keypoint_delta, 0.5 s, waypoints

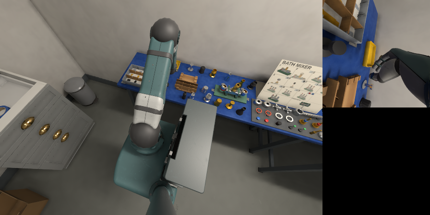R 115 743 737, 58 76 29, -45 0 89, 15, tips 15 34 125, 21 65 125, 4 65 125. Base. Head -71 62. Camera 856, 0 88 47, 100 0 0

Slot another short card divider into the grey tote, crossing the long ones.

R500500500498501501498501501t500499500i500500500m500500500 B652480347 E501500
